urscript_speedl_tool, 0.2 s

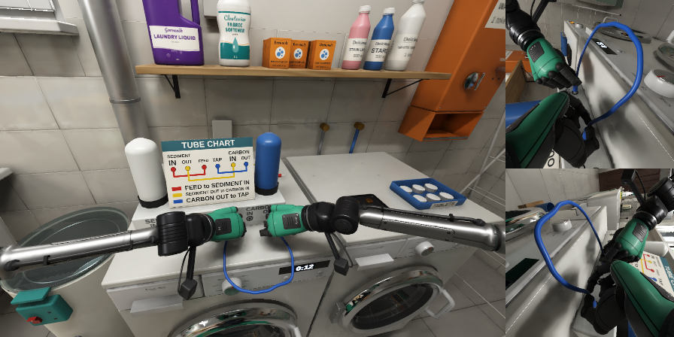R 71 422 397, -15 71 69, -98 0 -21, 0, tips 18 37 107, 21 53 108, 7 45 63, -10 43 56, -22 41 51. L -57 424 384, -13 71 69, -98 1 -20, 0, tips 19 -36 104, 19 -53 107, 7 -45 62, -10 -43 56, -22 -42 51. Base. Camera 453, 1 50 87, 100 -3 0

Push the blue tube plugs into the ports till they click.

speedl(in_tool([0.000, 0.000, 0.000, 0.00, 0.00, 0.00]), a=5) # right
rq_move(255) # right
set_thumb([0.000, 0.000, 0.000]) # right
set_index([0.000, 0.000, 0.000]) # right
set_middle([0.000, 0.000, 0.000]) # right
set_ring([0.000, 0.000, 0.000]) # right
set_little([0.000, 0.000, 0.000]) # right
speedl(in_tool([0.000, 0.000, 0.000, 0.00, 0.00, 0.00]), a=5) # left
rq_move(255) # left
set_thumb([0.000, 0.000, 0.000]) # left
set_index([0.000, 0.000, 0.000]) # left
set_middle([0.000, 0.000, 0.000]) # left
set_ring([0.000, 0.000, 0.000]) # left
set_little([0.000, 0.000, 0.000]) # left
set_base([0.000, 0.000, 0.00])
